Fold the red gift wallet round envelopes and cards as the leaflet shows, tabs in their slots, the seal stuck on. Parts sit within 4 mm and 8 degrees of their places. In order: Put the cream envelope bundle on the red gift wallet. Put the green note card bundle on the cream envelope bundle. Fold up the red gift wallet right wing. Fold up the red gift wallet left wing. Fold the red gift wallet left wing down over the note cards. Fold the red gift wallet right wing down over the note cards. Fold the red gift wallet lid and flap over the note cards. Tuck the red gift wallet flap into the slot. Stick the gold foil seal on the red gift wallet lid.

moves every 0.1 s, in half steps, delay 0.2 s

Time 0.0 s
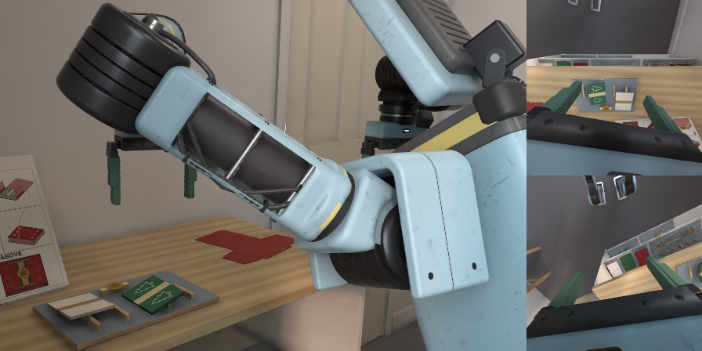C511 R560550489500600499414500449110e626507528 L455550451500600500414500449110e465499374

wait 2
L498500498
L495500493
L489498489500502502500
L485498485502504502500e503500484
L482498478502504502500e506500478
L480498474502504502500e504504476
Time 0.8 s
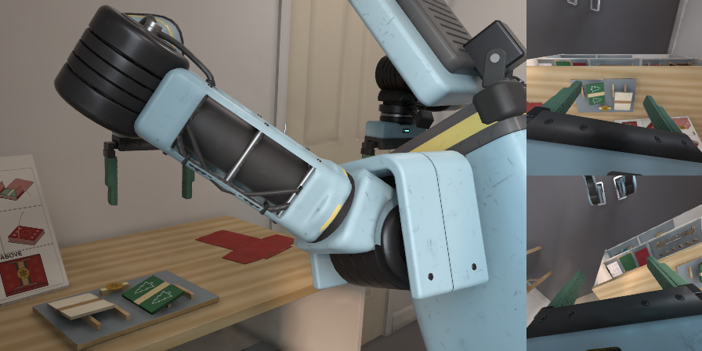C511 R560550489500600499414500449110e626507528 L454550450499600500414499450110e464500373

L477498472502506500500e504508474
L473500467502508500500e505508472
L473502463502508502500e505510468
L473504461502508502500e505512466
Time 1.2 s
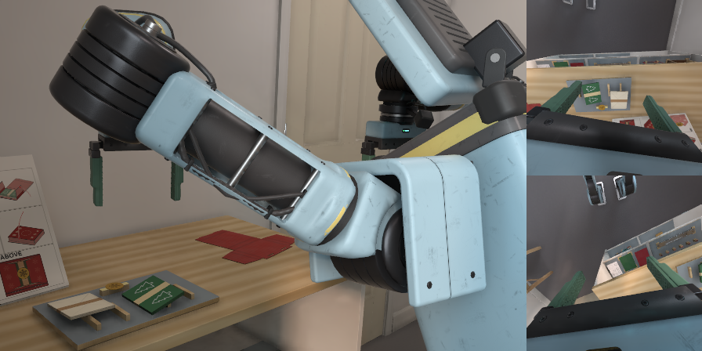C511 R560550489500600499414500449110e626507528 L450549445499600501412499453110e465500368

L472506457502510502500e505516466
L470508455502512500500e505520464
L472512455502514500500e503524464
L474518457502514500500e503526464
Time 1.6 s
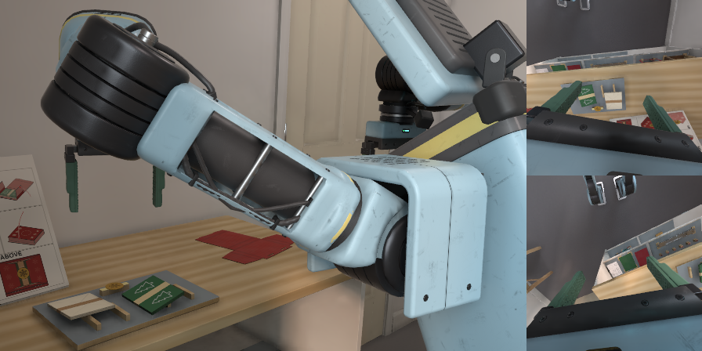C511 R560550489500600499414500449110e626507528 L444550436498600503409499459110e466503360

L478520458502516498500e503530466
L480524460502520498500e503532466
L481528462502522498500e501536470
L485532466504524496500e499542472
